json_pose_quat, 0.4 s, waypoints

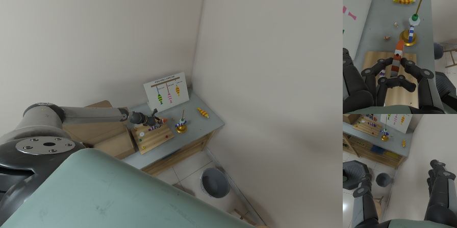R 413 -466 549, 50 58 -65, 87 -35 35, 126, tips 0 -75 145, 23 74 147, 0 74 147, -23 74 147. L 541 296 167, 55 -41 -73, -60 -80 -1, 12, tips 0 9 144, 23 -104 128, 0 -20 145, -23 22 98. Base. Head 23 52. Camera 122 29 887, 57 24 -78, 39 -92 0
{"right": {"position": [0.413, -0.466, 0.549], "rotation": [0.079, -0.713, -0.563, -0.410], "gripper": 0.126, "thumb": [0.000, -0.075, 0.145], "index": [0.023, 0.074, 0.147], "middle": [0.000, 0.074, 0.147], "ring": [-0.023, 0.074, 0.147]}, "left": {"position": [0.541, 0.296, 0.167], "rotation": [0.114, 0.881, -0.295, 0.352], "gripper": 0.012, "thumb": [0.000, 0.009, 0.144], "index": [0.023, -0.104, 0.128], "middle": [0.000, -0.020, 0.145], "ring": [-0.023, 0.022, 0.098]}, "base": [0.000, 0.000, 0.000], "head": [0.399, 0.901]}

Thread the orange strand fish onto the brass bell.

{"left": {"position": [0.595, 0.252, 0.259], "rotation": [0.121, 0.876, -0.309, 0.351], "gripper": 0.000, "thumb": [0.000, 0.002, 0.141], "middle": [0.000, -0.012, 0.142], "ring": [-0.023, 0.022, 0.097]}}
